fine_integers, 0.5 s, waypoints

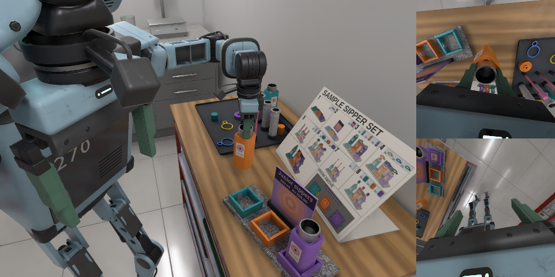R 396 -174 458, 0 0 -100, 0 -100 0, 110. L 363 344 204, 0 -1 -100, -46 89 -1, 43. Base. Camera 598 -313 658, -40 71 -57, 88 47 -2
39557,-17403,45794,31415,8,24,11000,36280,34421,20399,7356,-30513,192,4271,0,0,0

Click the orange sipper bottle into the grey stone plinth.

39531,-17416,45799,31423,8,24,11000,48096,18634,20769,1416,-31399,191,3277,-7,-1,4
